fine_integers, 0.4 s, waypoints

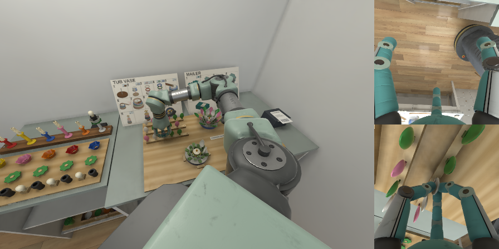R 479 -343 68, 4 -3 -100, -81 58 -5, 3, tips 0 -10 146, 7 6 145, -7 5 145. L 554 333 340, 0 0 -100, 0 -100 0, 142, tips 0 82 147, 71 -41 147, -71 -41 147. Base. Head -51 45. Camera 78 -64 612, 45 -55 -70, -77 -63 0
47912,-34273,6798,-14281,27722,-726,288,0,-1019,14627,713,599,14479,-691,548,14532,55412,33334,33989,31408,17,-34,14210,0,8201,14657,7109,-4105,14653,-7109,-4104,14653,0,0,0,-8865,7768

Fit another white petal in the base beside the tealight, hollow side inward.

47338,-34351,9651,-15629,26997,-646,0,0,229,13955,-290,-401,13779,606,-372,13637,55318,33282,34048,31405,13,-6,14210,0,8201,14656,7109,-4105,14653,-7110,-4104,14653,-36,-29,-2,-8863,7768
